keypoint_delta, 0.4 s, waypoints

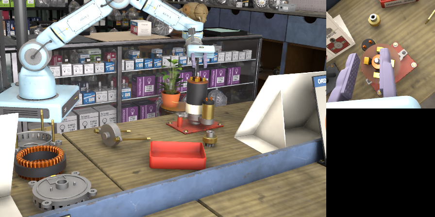R 132 280 1510, 3 57 -82, -100 -1 -4, 31. Base. Camera 527, 1 29 96, 100 -3 0

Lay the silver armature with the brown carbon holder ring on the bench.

R507532496495501501505501501 B500500500
